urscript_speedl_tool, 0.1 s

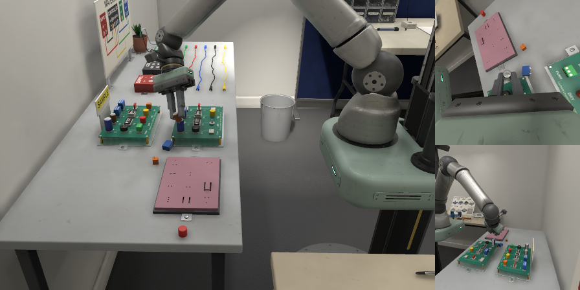R -112 458 963, 13 76 -64, -88 39 28, 16. Base. Camera 559, 0 50 87, 100 0 0

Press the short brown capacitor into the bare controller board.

speedl(in_tool([-0.164, 0.028, -0.136, -0.26, 0.27, -1.15]), a=5)
rq_move(254)
set_base([0.000, 0.000, 0.00])
